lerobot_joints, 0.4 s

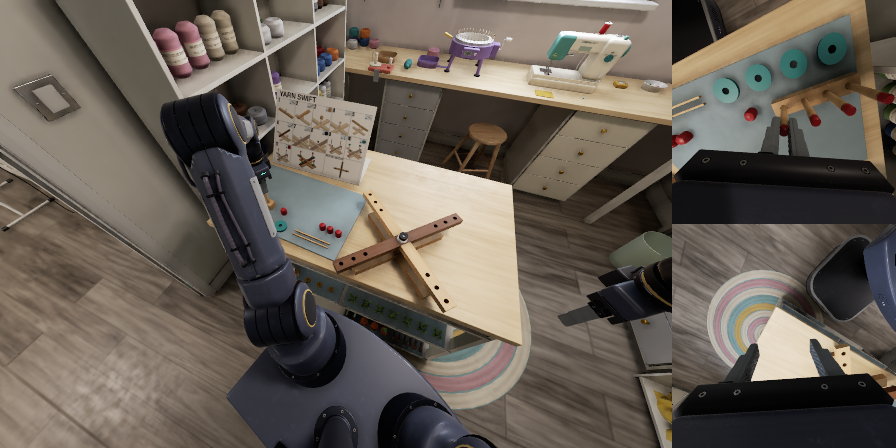R joints -3 8 2 99 -21 75 -40, 406 -261 233, 0 0 -100, -77 64 0, 70. L joints 40 23 -15 82 -7 60 -64, 331 599 106, 0 0 -100, 23 97 0, 11. Torso joints 469. Base. Head 37 54. Camera 30 46 674, 47 36 -81, 61 -80 0
{"right_j1.pos": -2.6, "right_j2.pos": 8.0, "right_j3.pos": 1.8, "right_j4.pos": 99.3, "right_j5.pos": -21.1, "right_j6.pos": 75.3, "right_j7.pos": -39.9, "right_grip.pos": 63, "left_j1.pos": 40.4, "left_j2.pos": 22.6, "left_j3.pos": -15.2, "left_j4.pos": 81.6, "left_j5.pos": -6.8, "left_j6.pos": 60.3, "left_j7.pos": -64.5, "left_grip.pos": 10, "t1.pos": 468.8, "forward.pos": 0.0, "left.pos": 0.0, "turn_left.pos": 0.0, "pan.pos": 37.3, "tilt.pos": 53.6}

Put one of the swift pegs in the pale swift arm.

{"right_j1.pos": -2.6, "right_j2.pos": 8.0, "right_j3.pos": 1.8, "right_j4.pos": 99.3, "right_j5.pos": -21.1, "right_j6.pos": 75.2, "right_j7.pos": -39.9, "right_grip.pos": 63, "left_j1.pos": 38.4, "left_j2.pos": 19.2, "left_j3.pos": -15.3, "left_j4.pos": 80.7, "left_j5.pos": -7.9, "left_j6.pos": 64.9, "left_j7.pos": -63.1, "left_grip.pos": 0, "t1.pos": 468.9, "forward.pos": 0.1, "left.pos": -0.2, "turn_left.pos": 0.0, "pan.pos": 37.3, "tilt.pos": 53.6}
